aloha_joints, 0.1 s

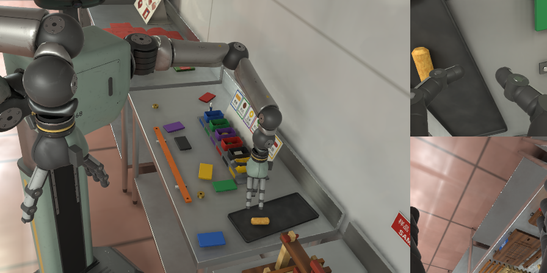R joints -14 147 35 101 -84 55 40, 455 -310 549, 0 0 -100, 0 100 0, 126, tips 0 -75 145, 23 74 147, 0 74 147, -23 74 147. L joints 82 66 -102 96 -70 -5 69, 477 425 91, 0 0 -100, -64 77 0, 32, tips 0 28 145, 23 -103 129, 0 -22 146, -23 -98 133. Torso joints 815. Base. Camera 961 -611 1101, -47 67 -58, 77 63 11
[1.424, 1.155, -1.783, 1.672, -1.229, -0.090, 1.196, 0.25, 0.000, 0.028, 0.145, 0.023, -0.103, 0.129, 0.000, -0.022, 0.146, -0.023, -0.098, 0.133, -0.247, 2.570, 0.607, 1.755, -1.472, 0.960, 0.690, 1.00, 0.000, -0.075, 0.145, 0.023, 0.074, 0.147, 0.000, 0.074, 0.147, -0.023, 0.074, 0.147, 0.815, 0.000, 0.000, 0.000]

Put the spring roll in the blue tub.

[1.409, 1.014, -1.749, 1.550, -1.251, -0.074, 1.335, 0.27, 0.000, 0.028, 0.145, 0.023, -0.102, 0.129, 0.000, -0.025, 0.146, -0.023, -0.102, 0.129, -0.246, 2.569, 0.608, 1.757, -1.471, 0.960, 0.692, 1.00, 0.000, -0.075, 0.145, 0.023, 0.074, 0.147, 0.000, 0.074, 0.147, -0.023, 0.074, 0.147, 0.816, 0.000, 0.000, 0.000]
